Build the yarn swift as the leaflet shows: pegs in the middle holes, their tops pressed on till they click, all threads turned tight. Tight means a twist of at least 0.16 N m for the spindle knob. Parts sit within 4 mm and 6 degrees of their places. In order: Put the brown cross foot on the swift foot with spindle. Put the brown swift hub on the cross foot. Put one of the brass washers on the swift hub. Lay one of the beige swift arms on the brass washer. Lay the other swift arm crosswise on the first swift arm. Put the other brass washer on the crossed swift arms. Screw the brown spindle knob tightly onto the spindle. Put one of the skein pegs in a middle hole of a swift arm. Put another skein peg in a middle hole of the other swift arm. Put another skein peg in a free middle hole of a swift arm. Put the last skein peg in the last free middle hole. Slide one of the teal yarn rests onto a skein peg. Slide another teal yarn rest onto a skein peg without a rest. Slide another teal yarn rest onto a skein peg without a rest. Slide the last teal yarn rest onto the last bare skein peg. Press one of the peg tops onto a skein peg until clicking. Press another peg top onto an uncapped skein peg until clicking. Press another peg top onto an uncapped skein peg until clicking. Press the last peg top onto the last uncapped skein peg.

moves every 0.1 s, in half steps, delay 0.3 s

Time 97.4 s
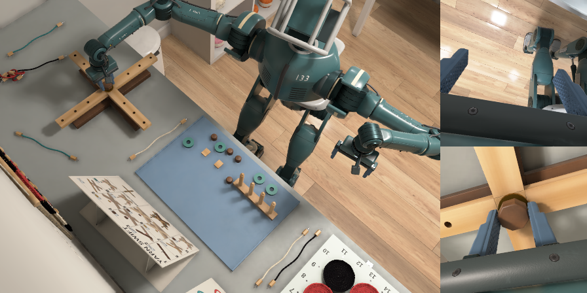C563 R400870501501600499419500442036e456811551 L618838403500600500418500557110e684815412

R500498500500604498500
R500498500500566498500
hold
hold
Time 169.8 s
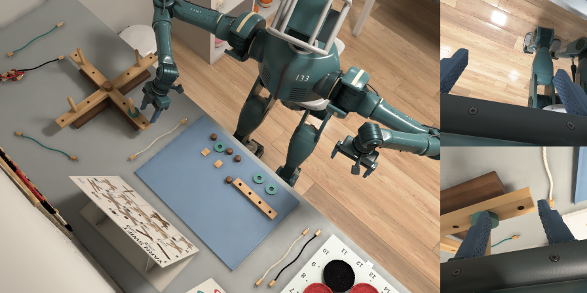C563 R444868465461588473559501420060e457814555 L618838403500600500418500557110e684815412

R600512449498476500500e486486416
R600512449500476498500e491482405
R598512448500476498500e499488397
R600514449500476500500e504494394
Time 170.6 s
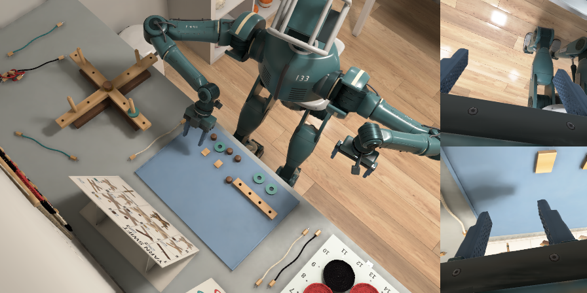C563 R487874443474588462584501445060e452809518 L618838403500600500418500557110e684815412

R600512449498476500500e546510400
R599512451498476500500e553510406
R599514451500476500500e555510413
R602512449500476500500e562514417
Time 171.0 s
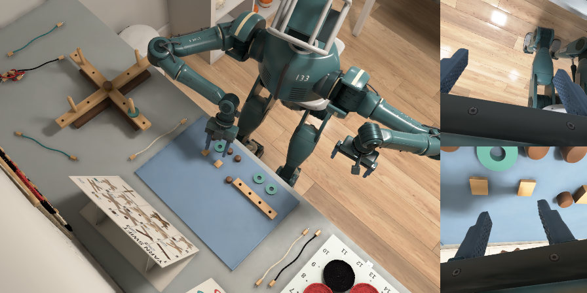C563 R509877431481589458592501461060e458810494 L618838403500600500418500557110e684815412

R602512449498476500500e562516427
R592510453499478498500e558512441
R578510460500480498500
R556506473500486500500
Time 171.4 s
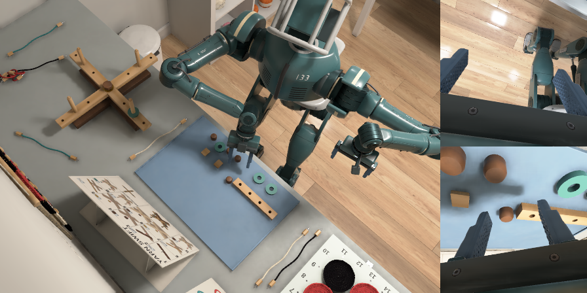C563 R531880420489589455597501478060e470812474 L618838403500600500418500557110e684815412

R526502488
hold
hold
hold
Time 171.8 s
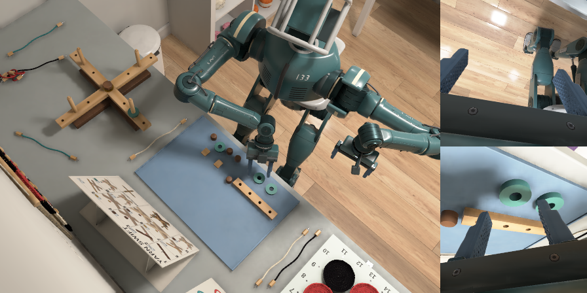C563 R548882412496589454600500492060e482815463 L618838403500600500418500557110e684815412

R499514498
R497528495500502500500
R497534497
R498530500
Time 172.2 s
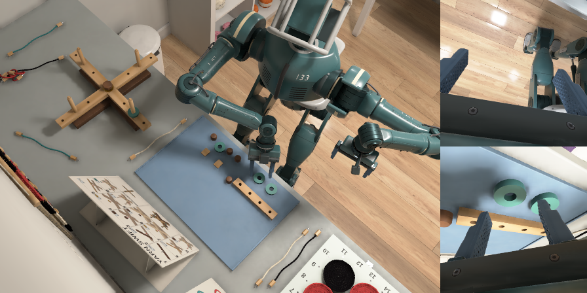C563 R549882411496588453600500492060e482815463 L618838403500600500418500557110e684815412

R498518500
hold
hold
hold
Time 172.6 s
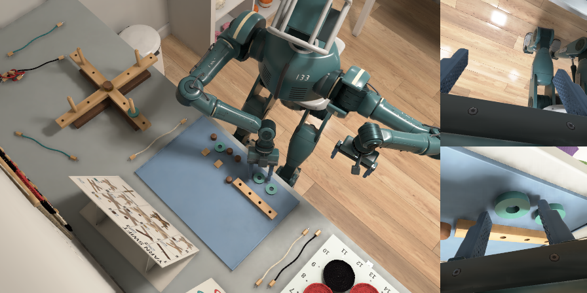C563 R548888411496588453600500491060e483819462 L618838403500600500418500557110e684815412

R500500500500500500473
hold
hold
hold
hold
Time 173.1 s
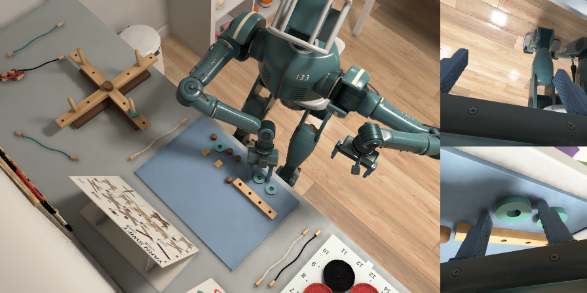C563 R548889411496588453600500491054e483820462 L618838403500600500418500557110e684815412

hold
R495484505500498500500
R482456512
R463442524500494500500e458454535
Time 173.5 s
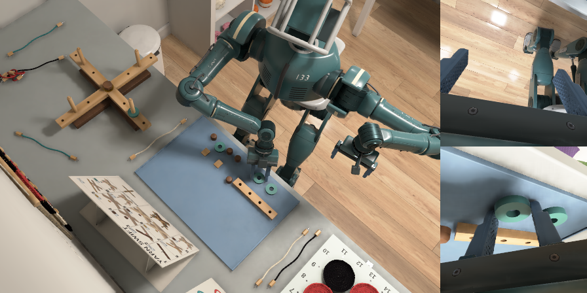C563 R548889411496588453600500491043e483820462 L618838403500600500418500557110e684815412

R436446540500488500500e432454563
R421458550500486500500e421464585
R414466555500486500500e418472603
R412472556502486500500e428478612
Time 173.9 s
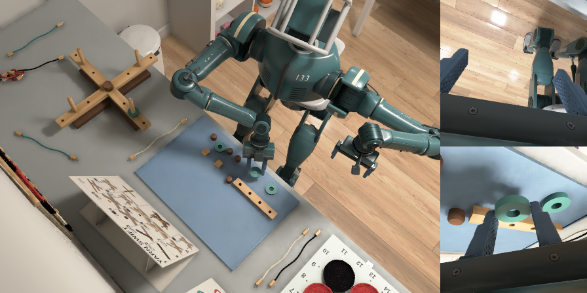C563 R540879416498588453600500496043e474812470 L618838403500600500418500557110e684815412

R412472556502484500500e436482624
R412474556502484500500e449486629
R412476556500486500500e461490637
R413474556500486500500e475496638
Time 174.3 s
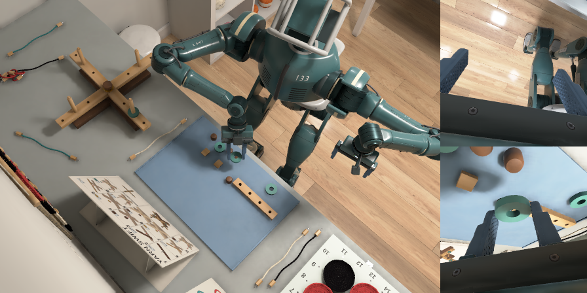C563 R523872427503588453600500506043e461808488 L618837403500600500418500557110e684815412

R413472558502486500500
R414472561502486500500
R415474565501484502500
R417474568500484502500
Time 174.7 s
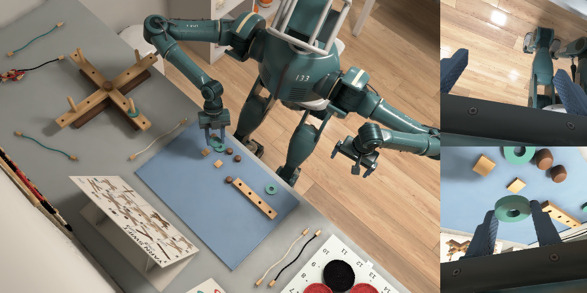C563 R504867439508588453599500517043e452806518 L618838403500600500418500557110e684815412

R421474569500486500500
R422472571502486500500
R424472573502484500500
R427474576502484500500
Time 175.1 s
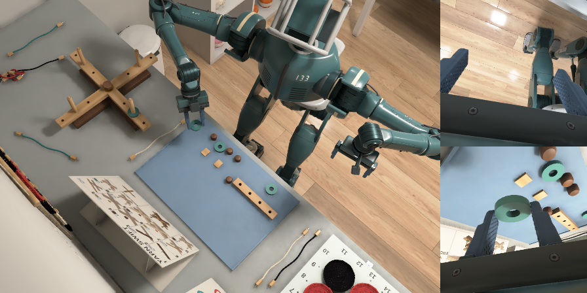C563 R486861454513588454596500528043e455811547 L618838403500600500418500557110e684815412

R428474579502484500500
R430474579502486500500
R432474582501486502500e532526537
R433474584503484503500e526526529
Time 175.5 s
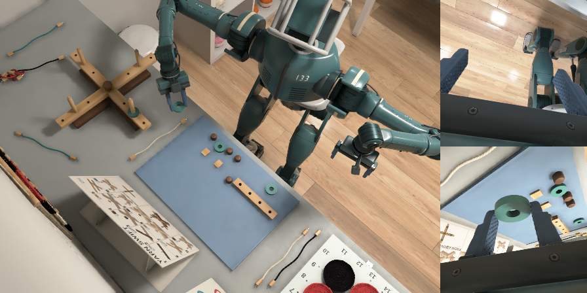C563 R471854470519588456592500539043e463817567 L618838403500600500418500557110e684815412

R435472587504484501500
R436474589502486500500
R438474590502486500500
R438474590504484501500
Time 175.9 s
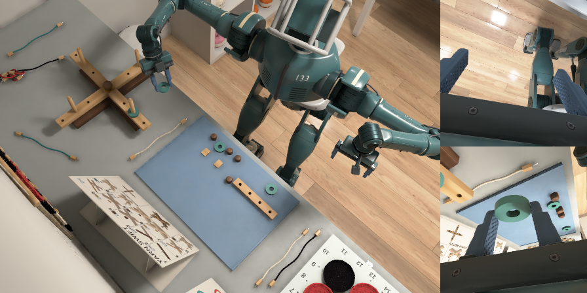C563 R455847490524588459586501550043e472824577 L618837403500600500418500557110e684815412

R439474588504484501500
R438476590502486500500
R438480591502486499500
R446496581504486499500e493480496
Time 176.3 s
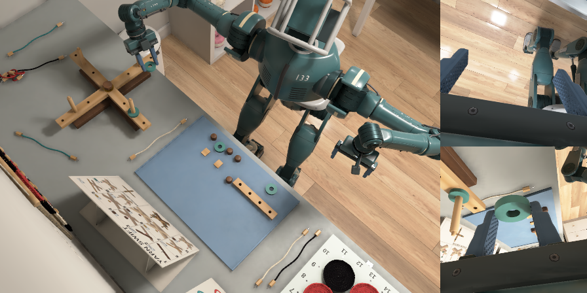C563 R443842507527588461581501559043e474825580 L618838403500600500418500557110e684815412

R461522558504488501500e501476504
R475530535504492501500e503482505
R488518515
R497504503502498500500
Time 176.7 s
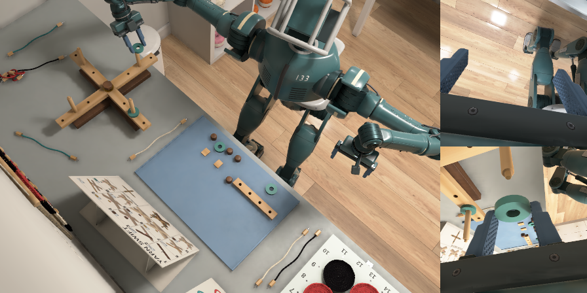C563 R432840525532588464574501567043e474823579 L618838403500600500418500557110e684815412

hold
hold
R498510500500500502500
R500520500
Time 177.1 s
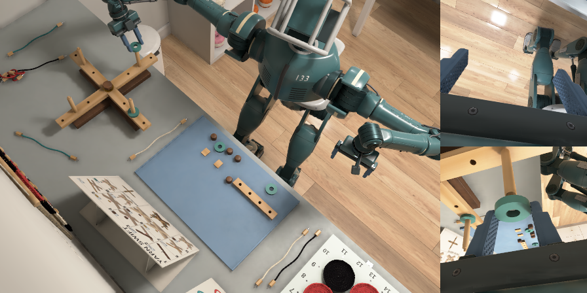C563 R429843528533588466572500569043e474821580 L618838403500600500418500557110e684815412

R500526500e510492511
R500532498e510494509
R500546500
R500560500
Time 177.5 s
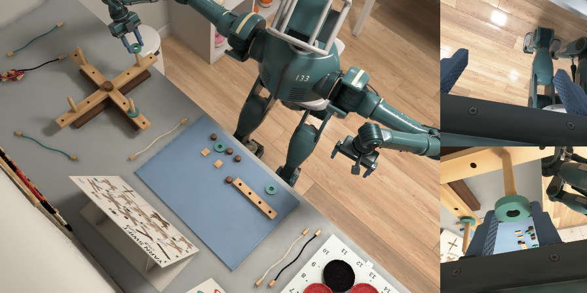C563 R429846528532588466572501569043e475821581 L618838403500600500418500557110e684815412

R500564500
R500564500
R500562500
R500556500
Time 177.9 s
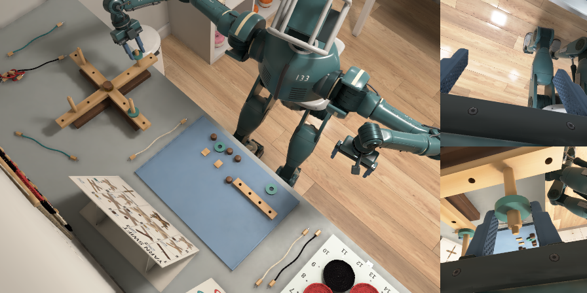C563 R429857528532588466572501569043e477820583 L618838403500600500418500557110e684815412

R500542500500500502500
R500528500
hold
R500504500
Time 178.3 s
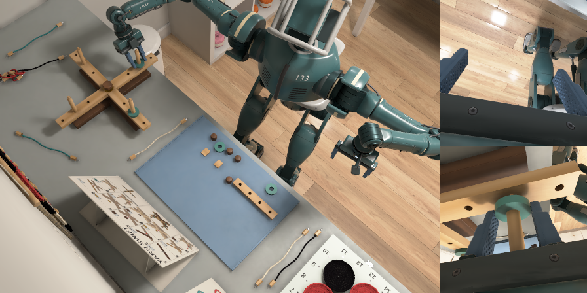C563 R429870528532588466572501569043e478820583 L618838403500600500418500557110e684815412

hold
hold
R500500500500500500517
hold
hold
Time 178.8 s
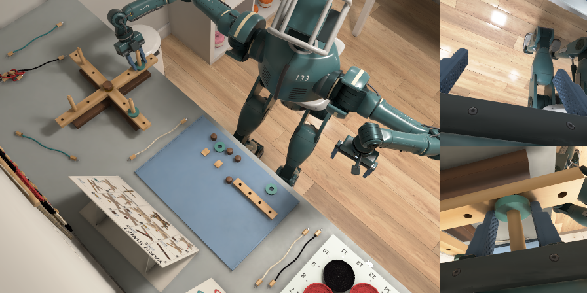C563 R430873528531588465572501569043e478820584 L618838403500600500418500557110e684815412

hold
R500494498
R503470495
R511444488e500506500
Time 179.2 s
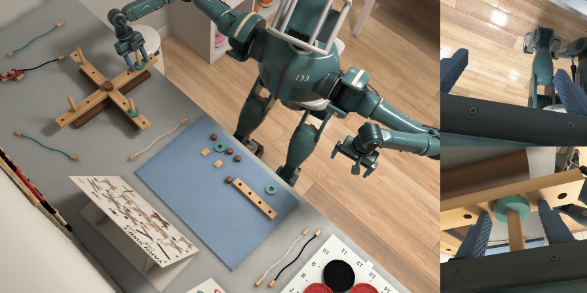C563 R430873528531588465572502569060e478820584 L618838403500600500418500557110e684815412

R530438471499498498500
R550446449
R564468434497496497500
R572490429497496495500
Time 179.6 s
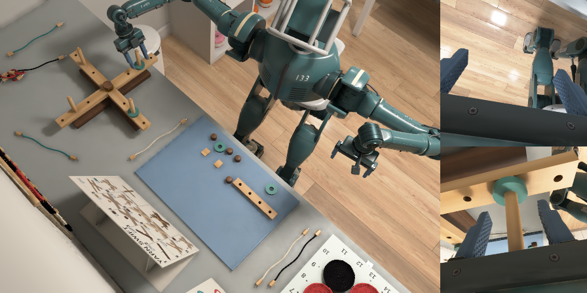C563 R431864526531588465572502569060e478820584 L618838403500600500418500557110e684815412

R572504427495494495500
R573512426495494495500e492504492
R573520426495494495500e490506491
R570524427495496495500
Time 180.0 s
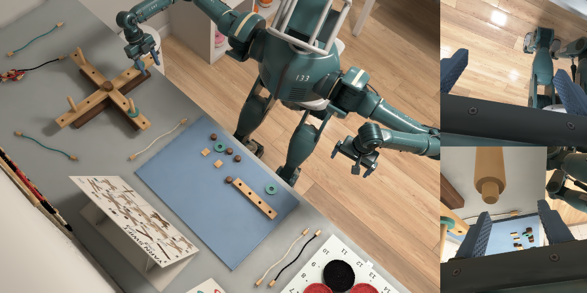C563 R445859512535587465570501571060e479820584 L618838403500600500418500557110e684815412

R570524427495496495500
R570524427495494495500
R570526427495494495500
R572526427495496497500
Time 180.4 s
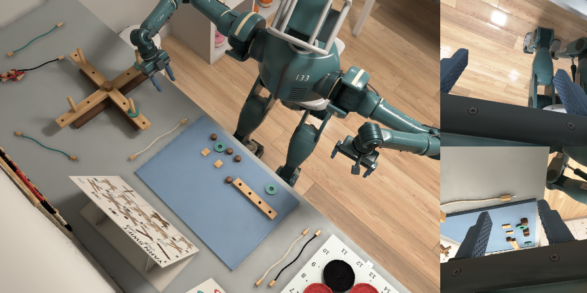C563 R461863496539585464567500574060e476820582 L618838403500600500418500557110e684815412

R572526429497496497500
R570526427497494495500
R570526427495494495500
R570526427495496495500
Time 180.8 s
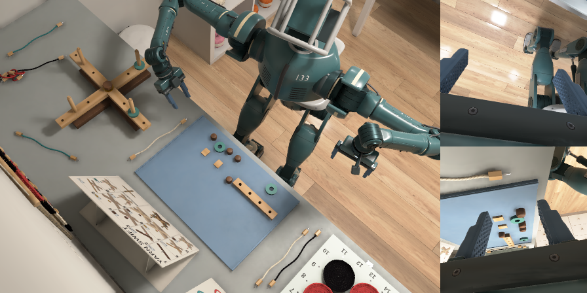C563 R476869480543583463564501577060e469818575 L618838403500600500418500557110e684815412

R572526427495496495500
R570526427497496495500
R570526427497496497500e465502400
R568526428495496497500e475500397
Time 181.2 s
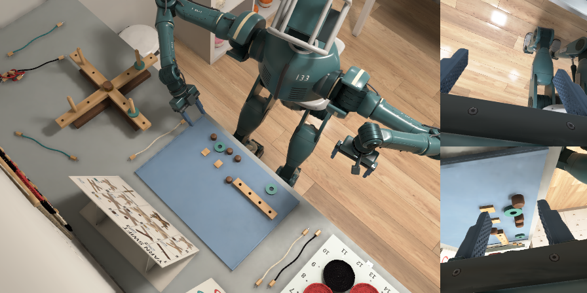C563 R492874465548580463561500579060e460818561 L618838403500600500418500557110e684815412

R561522437495496497500
R548518448497496497500
R526510470499498498500
R509504490
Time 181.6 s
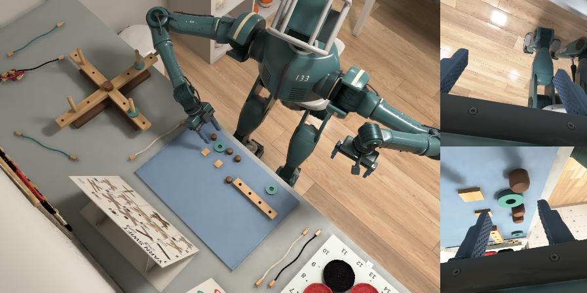C563 R507880449551578463558500581060e453819540 L618838403500600500418500557110e684815412

hold
hold
R498514500498500500500
R500528500
R500534500
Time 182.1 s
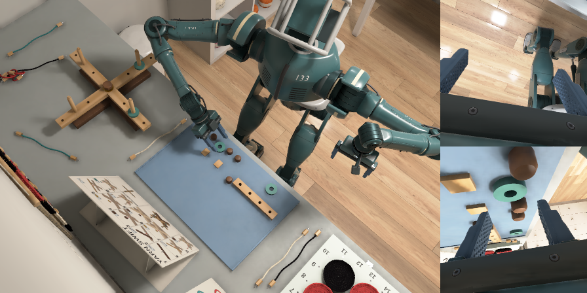C563 R512881444553577463557500582060e451820530 L618838403500600500418500557110e684815412

R500530500
R500516500
R500506500
hold
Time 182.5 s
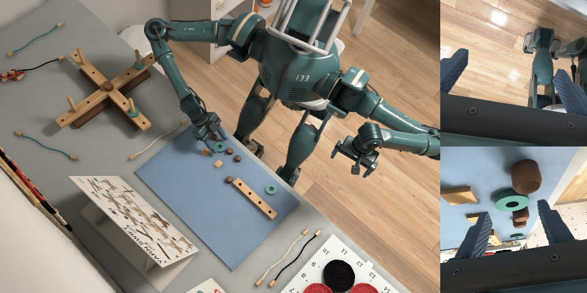C563 R512886444553576463557500582060e451822529 L618838403500600500418500557110e684815412

hold
R500500500500502500473
hold
hold
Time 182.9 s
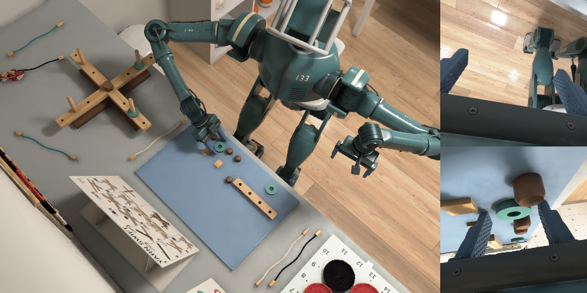C563 R512888444553576463557500582060e451823529 L618838403500600500418500557110e684815412

hold
hold
hold
R498494500
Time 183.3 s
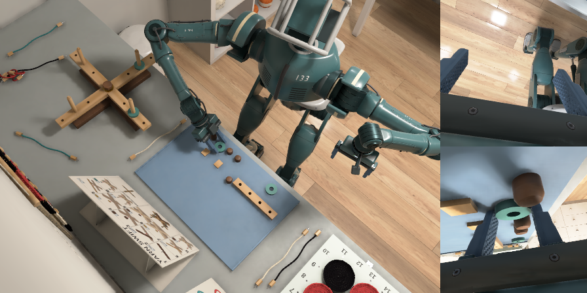C563 R512888444553576462558500581043e451823529 L618838403500600500418500557110e684815412

R492468500
R480440499500502500500
R455430497500514498500
R429430494500526498500
R411442494500532500500
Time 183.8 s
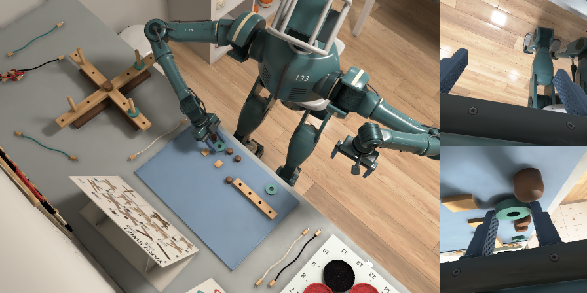C563 R511886444553576462558500581043e451822530 L618838403500600500418500557110e684815412

R401452493500532500500
R397462492500532500500
R393468491500532502500
R390472493500532502500e509488523
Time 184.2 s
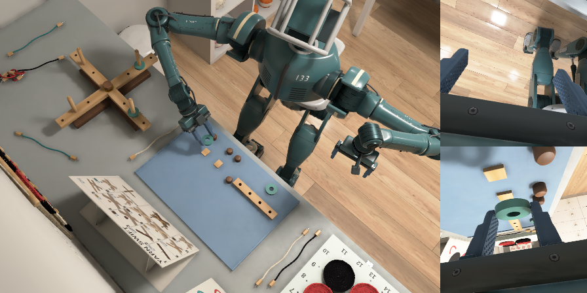C563 R497871443546576454571500571043e453818540 L618838403500600500418500557110e684815412

R389472497502534500500
R393472500502534500500
R392472504500534502500
R390472509500532502500
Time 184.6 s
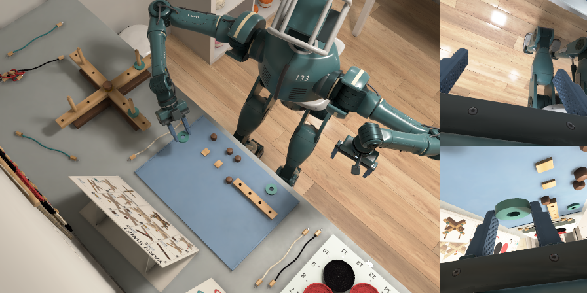C563 R474864441533576444586500552043e454816547 L618838403500600500418500557110e684815412

R391472514500532500500
R393472516500534500500
R392470520500534502500
R394470527501534502500
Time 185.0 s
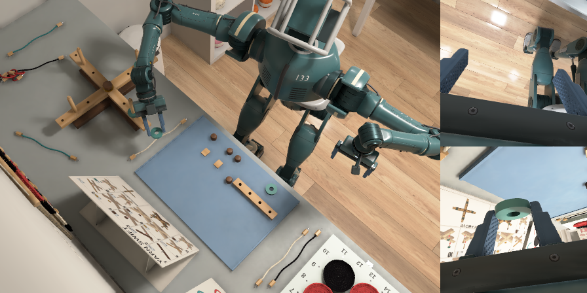C563 R450857442518576438596500529043e455815550 L618838403500600500418500557110e684815412

R395470531500534500500
R398472536500532500500
R397474540500532500500e502486499
R398472544501534502500e499486496
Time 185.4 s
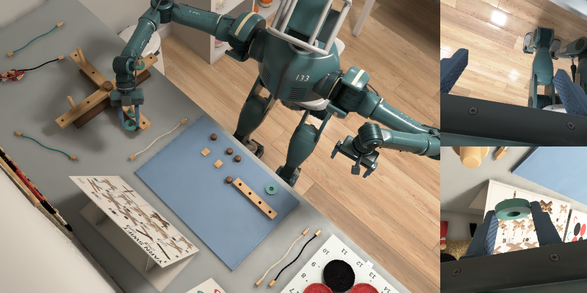C563 R424850448500577436600500501043e456814551 L618838403500600500418500557110e684815412

R399470547501534502500
R403472548502534500500
R401472547500534500500
R401476547500532500500
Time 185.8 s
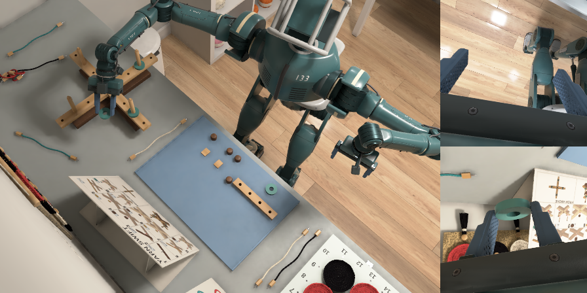C563 R404845456487577437598500480043e456813551 L618838403500600500418500557110e684815412

R405486548501532502500
R422510538501530502500
R446530526500524502500
R472526512500514500500
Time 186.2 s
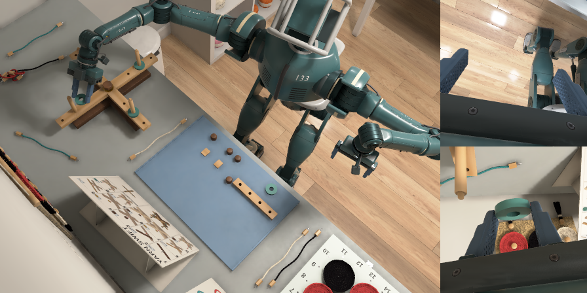C563 R380839468471577444589500454043e454810544 L618838403500600500418500557110e684815412

R493510504
R500500500
hold
hold
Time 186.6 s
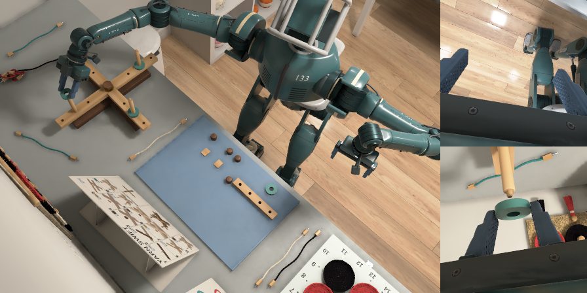C563 R370843473462577449581500441043e453811542 L618838403500600500418500557110e684815412

R502510500
R501520502
R500528502
R500534500
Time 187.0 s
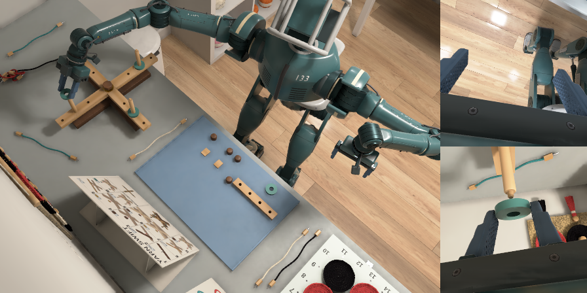C563 R370843473462577449581501441043e453811542 L618838403500600500418500557110e684815412

R500546500
R500558500
R500566500
R500566500e500510498
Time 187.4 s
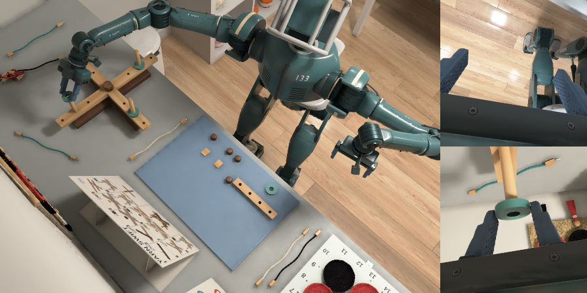C563 R371848473462577449581500441043e453813543 L618838403500600500418500557110e684815412

R500562500
R500554500
R500544500
R500528500
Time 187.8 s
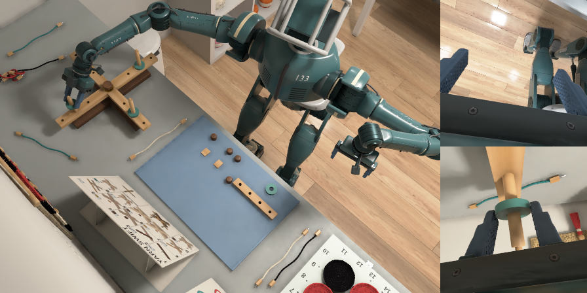C563 R371862473463577449581500441043e453816543 L618838403500600500418500557110e684815412

R500512500
hold
hold
R500500500500500500517
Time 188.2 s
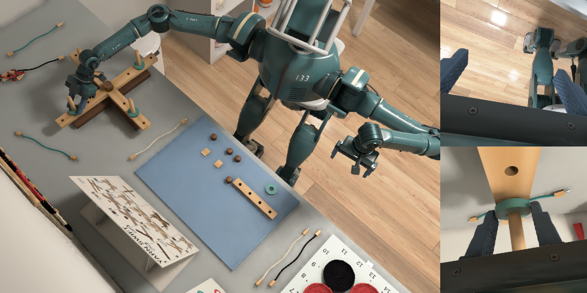C563 R371872473462577449581500441043e453819543 L618838403500600500418500557110e684815412

hold
hold
hold
R508486508
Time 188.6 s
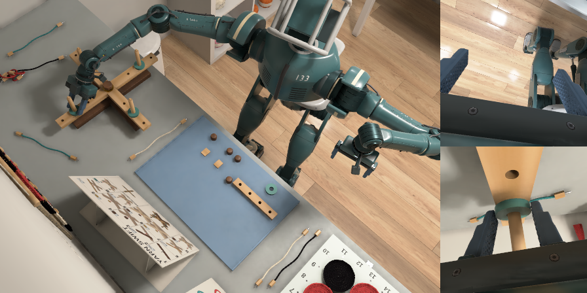C563 R370872473462577449581501441049e453819543 L618838403500600500418500557110e684815412

R521460524
R539438535
R556426533
R573426521500498500500
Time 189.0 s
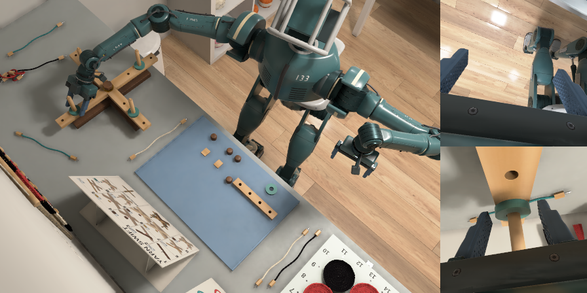C563 R371871474462577449581501441060e453818544 L618838403500600500418500557110e684815412

R587436499502492499500
R595452477503488497500
R596468456503488497500
R593484443503490497500
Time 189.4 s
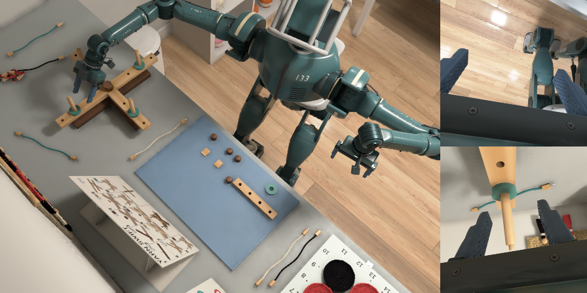C563 R383856480462577449581501442060e459816559 L618838403500600500418500557110e684815412

R591496432503488497500
R587504425502488499500
R583512424502488499500
R582518422503488497500
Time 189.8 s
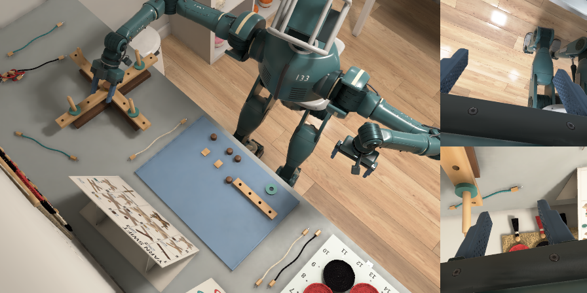C563 R403848472467579448585501448060e461816563 L618838403500600500418500557110e684815412

R580520421503488497500e480486449
R579520423502488499500e481486446
R583520426502488499500e482488442
R588522429502488499500e484488440
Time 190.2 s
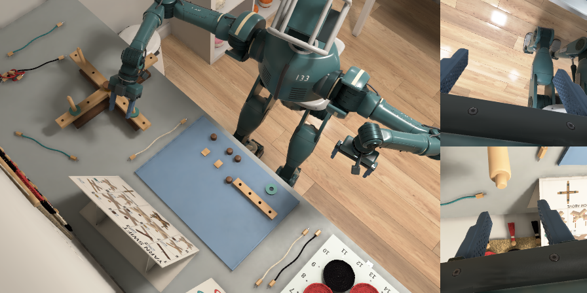C563 R423851453474580447590501457060e456814553 L618838403500600500418500557110e684815412

R589520436502488499500e486492441
R591522441502488499500e489494439
R594524446502488499500
R596522448502490499500
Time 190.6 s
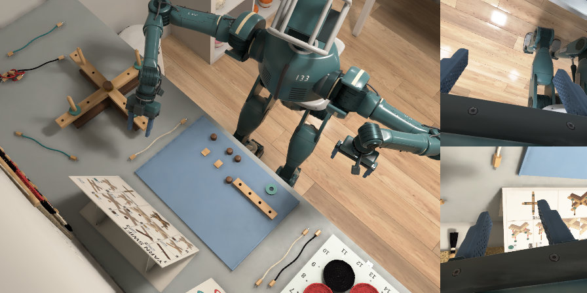C563 R439855439479582447593501464060e454812544 L618838403500600500418500557110e684815412

R597522450502490499500
R603524454502488499500
R602524458502488499500e505498423
R601522460502488499500e510496420
